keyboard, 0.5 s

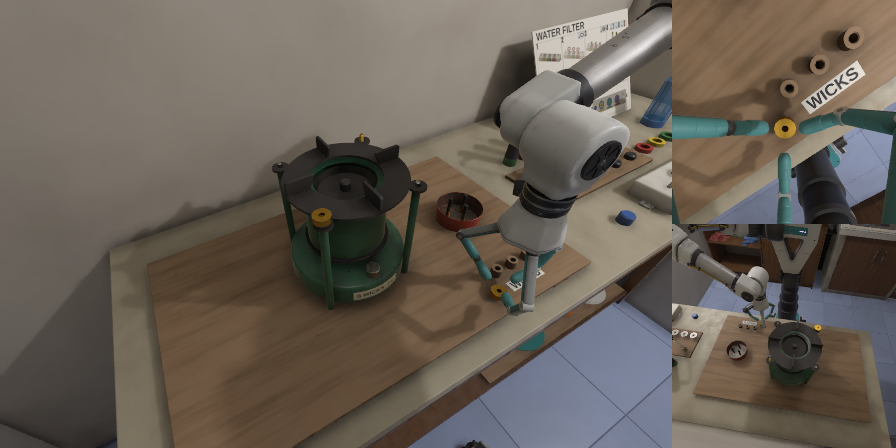R 260 496 334, 0 100 0, 76 0 -64, 38, tips 0 -25 168, 22 12 167, -22 13 167. Camera 1322, -3 69 72, 100 5 0

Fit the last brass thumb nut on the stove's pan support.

> d2 f31 w1 x1
